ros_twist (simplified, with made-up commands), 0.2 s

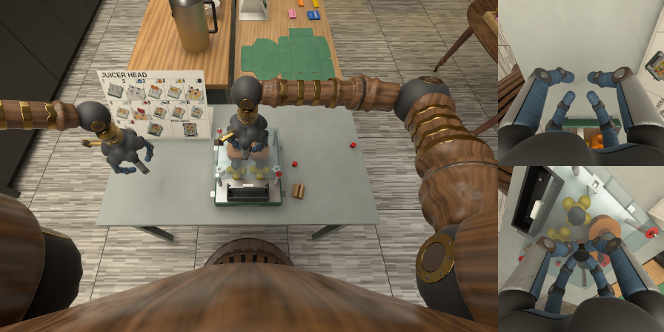R 518 6 178, 1 0 -100, 99 -15 1, 24, tips 0 -20 177, 22 0 178, 0 23 178, -21 0 179. L 477 420 129, 0 0 -100, 71 70 0, 42, tips 0 31 178, 31 0 179, 0 -31 179, -31 0 179. Base. Head 0 64. Camera 99 3 891, 44 0 -90, 0 -100 0

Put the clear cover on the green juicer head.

right_twist: {linear: {x: 0.001, y: 0.001, z: -0.010}, angular: {x: 0.00, y: 0.00, z: 0.00}}
right_gripper: {position: 0.019}
right_thumb: {thumb_x: 0.000, thumb_y: -0.174, thumb_z: 0.124}
right_index: {index_x: 0.252, index_y: 0.001, index_z: 0.211}
right_middle: {middle_x: 0.000, middle_y: 0.255, middle_z: 0.210}
right_ring: {ring_x: -0.255, ring_y: -0.004, ring_z: 0.220}
left_twist: {linear: {x: 0.000, y: 0.000, z: 0.000}, angular: {x: 0.00, y: 0.00, z: 0.00}}
left_gripper: {position: 0.042}
left_thumb: {thumb_x: 0.000, thumb_y: 0.000, thumb_z: 0.000}
left_index: {index_x: 0.000, index_y: 0.000, index_z: 0.000}
left_middle: {middle_x: 0.000, middle_y: 0.000, middle_z: 0.000}
left_ring: {ring_x: 0.000, ring_y: 0.000, ring_z: 0.000}
cmd_vel: {linear: {x: 0.000, y: 0.000}, angular: {z: 0.00}}
head: {pan: 0.00, tilt: 0.00}
